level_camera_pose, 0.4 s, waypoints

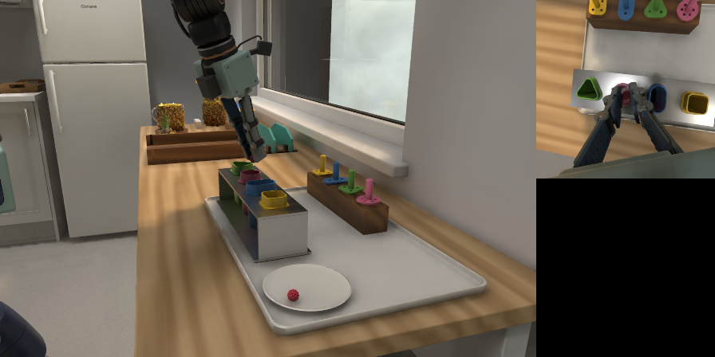R -29 173 773, 28 93 24, 63 1 -78, 15. Camera 323, 0 29 96, 100 1 0
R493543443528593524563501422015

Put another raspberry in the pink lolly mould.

R492547446528593524564501423014
